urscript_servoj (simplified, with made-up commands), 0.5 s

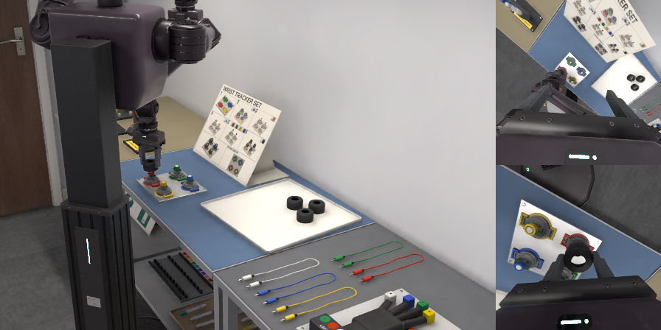R joints 85 -12 -131 83 -50 -1 -165, 352 71 88, 0 0 -100, 13 99 0, 53. L joints 153 -5 -130 95 -36 58 -164, 440 -48 501, 0 0 -100, 0 -100 0, 110. Torso joints 856. Base. Camera -1547 -992 971, 87 32 -38, 34 -94 0
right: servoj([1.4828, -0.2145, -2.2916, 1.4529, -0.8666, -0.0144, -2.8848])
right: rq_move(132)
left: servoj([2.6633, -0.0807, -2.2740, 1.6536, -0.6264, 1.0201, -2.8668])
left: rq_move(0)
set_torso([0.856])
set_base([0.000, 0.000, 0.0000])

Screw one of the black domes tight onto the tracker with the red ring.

right: servoj([1.4815, -0.2090, -2.2951, 1.4577, -0.8631, -0.0185, -2.8855])
right: rq_move(155)
set_base([0.000, 0.000, -0.0005])
